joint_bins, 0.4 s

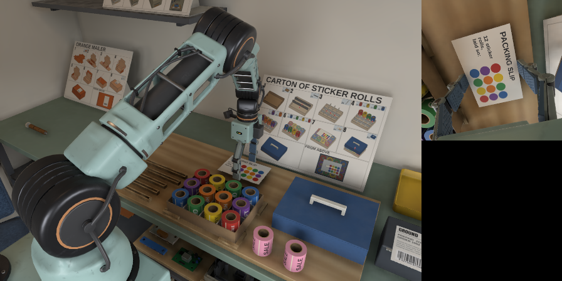R joints 9 61 24 74 -28 51 -70, 628 50 41, -1 0 -100, 100 3 -1, 99. Torso joints 381. Base. Camera -111 -341 664, 69 49 -53, 57 -82 -3

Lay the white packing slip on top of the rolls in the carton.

129 121 130 130 130 133 126 172 128 128 128 128
